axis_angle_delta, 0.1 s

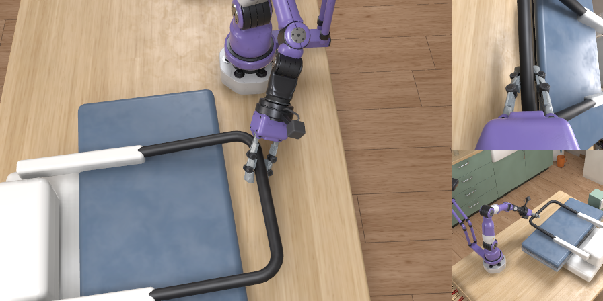R 388 -16 173, 69 -28 -66, 8 -88 46, 20. Camera 887 -88 1095, -52 2 -86, 4 100 -1

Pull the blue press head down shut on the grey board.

position: -0.1 0.1 -0.3; rotation: 0.64 0.75 0.18 0.4; gripper: 0.0
